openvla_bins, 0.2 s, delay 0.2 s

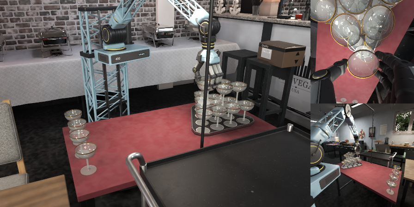R 262 -110 1346, 1 92 38, 62 30 -72, 81, tips 0 -50 176, 30 43 178, 0 54 178, -30 46 179. Base. Camera 689, -1 -92 -39

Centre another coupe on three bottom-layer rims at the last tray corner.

130 132 130 128 128 128 111 128 128 128 128 128 128 128 128 128 128 128 128 128 128 128
